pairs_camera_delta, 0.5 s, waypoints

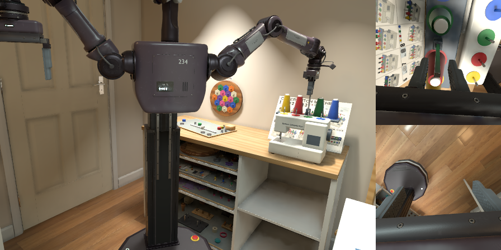R -398 -120 609, -3 97 25, -96 4 -27, 110. L 660 -176 1393, -4 96 26, -58 19 -79, 32. Base. Camera 1251, 3 -97 -25

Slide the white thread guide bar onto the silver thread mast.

R: position x=-1 y=+0 z=+0 rotation rx=+0.0 ry=+0.0 rz=-0.1 | L: position x=-31 y=-26 z=+7 rotation rx=-0.2 ry=-5.4 rz=-1.5 | base forward=+0 left=+0 turn_left=+0.0
